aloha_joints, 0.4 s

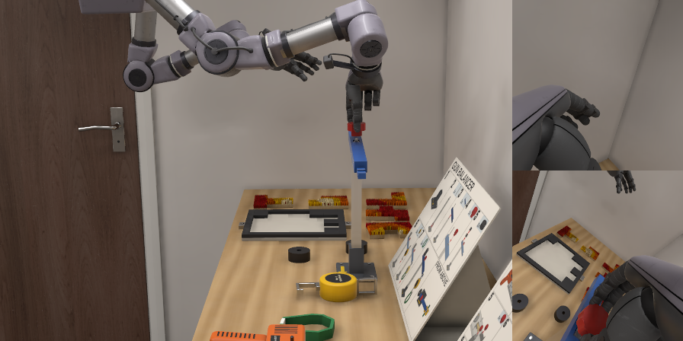R joints 40 15 68 51 -109 -85, 568 -290 353, 0 1 -100, -4 100 1, 31, tips 15 24 124, 23 70 125, 5 69 125, -12 42 56, -28 40 51. L joints -17 9 135 149 57 -86, 465 261 414, 81 -13 -58, -31 -93 -22, 96, tips 15 12 123, 26 -105 124, 5 -106 125, -16 -106 122, -40 -102 103. Torso joints 727. Base. Camera 479 -2003 650, -8 97 -23, 100 7 -3
[-0.302, 0.149, 2.350, 2.598, 1.000, -1.500, 1.00, 0.015, 0.012, 0.123, 0.026, -0.105, 0.124, 0.005, -0.106, 0.125, -0.016, -0.106, 0.122, -0.040, -0.102, 0.103, 0.703, 0.254, 1.182, 0.897, -1.909, -1.476, 0.32, 0.015, 0.024, 0.124, 0.023, 0.070, 0.125, 0.005, 0.069, 0.125, -0.012, 0.042, 0.056, -0.028, 0.040, 0.051, 0.727, 0.000, 0.000, 0.000]

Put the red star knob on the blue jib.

[-0.303, 0.149, 2.351, 2.598, 1.001, -1.500, 1.00, 0.015, 0.012, 0.123, 0.026, -0.105, 0.124, 0.005, -0.106, 0.125, -0.016, -0.106, 0.122, -0.040, -0.102, 0.103, 0.699, 0.252, 1.161, 0.891, -1.889, -1.497, 0.17, 0.020, 0.064, 0.107, 0.021, 0.049, 0.119, 0.005, 0.049, 0.116, -0.012, 0.042, 0.056, -0.027, 0.039, 0.051, 0.727, 0.000, 0.000, 0.000]
